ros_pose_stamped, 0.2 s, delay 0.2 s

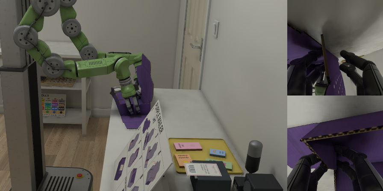R 467 -101 25, 33 2 -94, -6 100 0, 0, tips 17 -8 145, 18 4 145, -18 4 145, -18 -7 145. L 513 119 36, 16 -80 -58, 97 2 24, 30, tips 18 18 147, 18 -28 146, -18 -20 147, -18 18 147. Base. Camera 473 -1681 689, 2 94 -34, 100 0 5
right_pose: {position: {x: 0.4667, y: -0.1010, z: 0.0250}, orientation: {x: -0.029, y: 0.985, z: 0.005, w: 0.167}}
right_gripper: {position: 0.0000}
right_thumb: {thumb_x: 0.0171, thumb_y: -0.0084, thumb_z: 0.1450}
right_index: {index_x: 0.0184, index_y: 0.0037, index_z: 0.1451}
right_middle: {middle_x: -0.0184, middle_y: 0.0044, middle_z: 0.1447}
right_ring: {ring_x: -0.0184, ring_y: -0.0073, ring_z: 0.1449}
left_pose: {position: {x: 0.5128, y: 0.1194, z: 0.0358}, orientation: {x: 0.660, y: 0.596, z: -0.232, w: 0.394}}
left_gripper: {position: 0.0302}
left_thumb: {thumb_x: 0.0181, thumb_y: 0.0181, thumb_z: 0.1468}
left_index: {index_x: 0.0184, index_y: -0.0281, index_z: 0.1464}
left_middle: {middle_x: -0.0184, middle_y: -0.0203, middle_z: 0.1474}
left_ring: {ring_x: -0.0184, ring_y: 0.0181, ring_z: 0.1466}
base: {forward: 0.0000, left: 0.0000, turn_left: 0.000}

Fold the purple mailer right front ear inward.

right_pose: {position: {x: 0.4690, y: -0.1007, z: 0.0134}, orientation: {x: -0.026, y: 0.987, z: 0.004, w: 0.161}}
right_thumb: {thumb_x: 0.0185, thumb_y: 0.0218, thumb_z: 0.1243}
right_index: {index_x: 0.0184, index_y: -0.0373, index_z: 0.1101}
right_middle: {middle_x: -0.0189, middle_y: -0.0364, middle_z: 0.1120}
right_ring: {ring_x: -0.0184, ring_y: 0.0347, ring_z: 0.1123}
left_pose: {position: {x: 0.5151, y: 0.1136, z: 0.0198}, orientation: {x: 0.660, y: 0.592, z: -0.231, w: 0.401}}
left_gripper: {position: 0.0312}
left_thumb: {thumb_x: 0.0181, thumb_y: 0.0182, thumb_z: 0.1468}
left_index: {index_x: 0.0184, index_y: -0.0280, index_z: 0.1529}
left_middle: {middle_x: -0.0184, middle_y: -0.0132, middle_z: 0.1452}
left_ring: {ring_x: -0.0184, ring_y: 0.0179, ring_z: 0.1464}
